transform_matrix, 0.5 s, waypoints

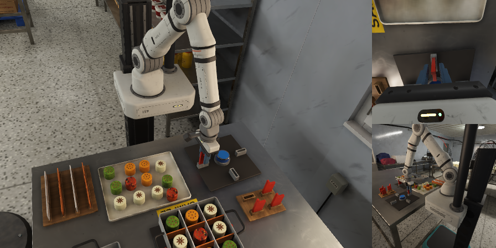R 472 123 59, 0 0 -100, -100 -8 0, 26. Base. Camera 1141 -291 933, -67 32 -67, 36 93 8
matrix: 0.077 -0.997 -0.002 0.472 -0.997 -0.077 0.005 0.123 -0.005 0.002 -1.000 0.059; gripper: 0.026
base: 0.000 0.000 0.000

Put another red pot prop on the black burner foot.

matrix: 0.077 -0.997 -0.002 0.473 -0.997 -0.077 0.004 0.123 -0.004 0.002 -1.000 0.112
